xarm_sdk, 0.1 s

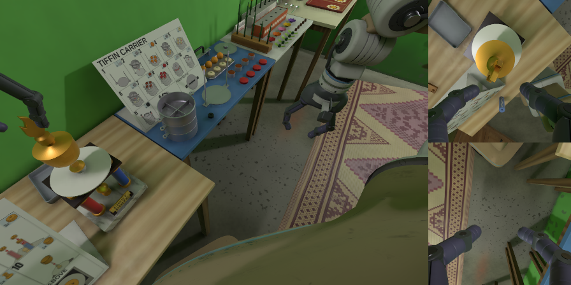R 270 -404 221, 6 7 -100, 79 61 9, 45, tips 0 -31 146, 0 31 147. L 436 149 378, -2 1 -100, -36 -93 0, 50, tips 0 33 146, 0 -33 147. Base. Camera 85 -38 624, 52 -28 -81, -48 -88 0
right.set_servo_cartesian([269.5, -403.5, 220.8, 175.0, -1.0, 128.0])
right.set_gripper_position(303)
right.move_thumb(0.0, -31.0, 146.0)
right.move_index(0.0, 30.6, 147.0)
left.set_servo_cartesian([435.7, 148.7, 378.3, 179.9, 1.3, -21.2])
left.set_gripper_position(336)
left.move_thumb(0.0, 33.5, 146.2)
left.move_index(0.0, -33.0, 146.5)
base.move(0.0, 0.0, 0.0)

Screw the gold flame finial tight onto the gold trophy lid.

right.set_servo_cartesian([269.7, -403.3, 220.8, 175.0, -1.0, 128.0])
right.set_gripper_position(304)
right.move_thumb(0.0, -30.9, 146.0)
right.move_index(0.0, 30.6, 146.9)
left.set_servo_cartesian([407.4, 148.7, 404.8, 180.0, 4.5, -5.0])
left.set_gripper_position(335)
left.move_index(0.0, -32.9, 146.6)
